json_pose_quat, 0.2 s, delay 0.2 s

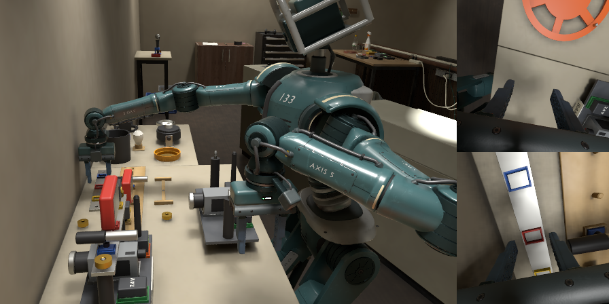R 625 -323 41, 0 1 -100, -100 -3 0, 50. L 249 359 203, 0 1 -100, 100 2 0, 57. Base. Camera 429 990 628, -17 -92 -35, -99 17 4
{"right": {"position": [0.625, -0.323, 0.041], "rotation": [0.005, -0.716, 0.698, 0.004], "gripper": 0.050}, "left": {"position": [0.249, 0.359, 0.203], "rotation": [0.002, -0.699, -0.715, -0.004], "gripper": 0.057}, "base": [0.000, 0.000, 0.000]}

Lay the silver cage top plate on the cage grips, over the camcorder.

{"right": {"position": [0.626, -0.321, 0.035], "rotation": [0.007, -0.717, 0.697, 0.002]}}
